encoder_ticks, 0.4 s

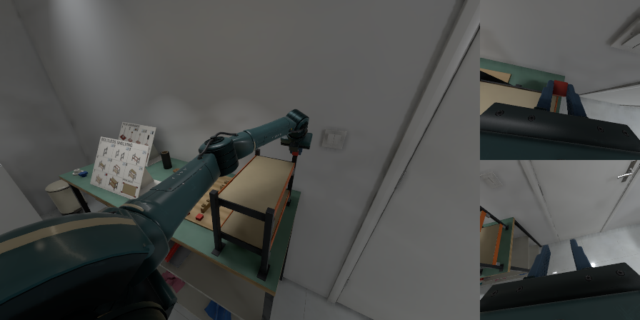R joints 65 80 -16 127 -92 91 31, 406 -326 449, 75 14 -65, 21 -98 2, 40. L joints 92 23 -78 41 -120 66 34, 761 291 296, 62 15 -77, 23 -97 0, 25. Torso joints 475. Base. Head 40 26. Camera 100 59 574, 69 58 -44, 64 -77 0
2792,2953,1860,3497,1006,3081,2406,40,3099,2308,1160,2515,687,2799,2435,25,475,0,0,2048,2504,2345

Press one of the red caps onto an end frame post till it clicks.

2791,2954,1861,3497,1006,3080,2406,40,3089,2313,1165,2517,694,2787,2427,0,475,0,0,2048,2505,2345
